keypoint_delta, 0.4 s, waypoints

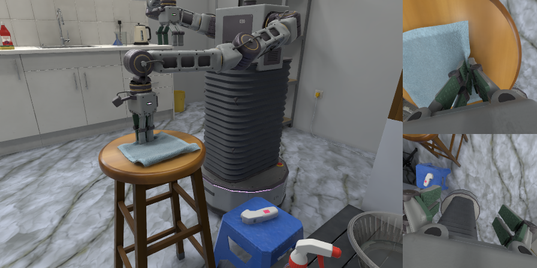R -134 52 1141, 0 100 0, -60 0 80, 112. L -180 312 742, 0 100 -2, -70 1 71, 5. Camera 1052, 0 38 93, 100 -1 0

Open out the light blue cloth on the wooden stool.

R500500500 L474494547506501500500501507
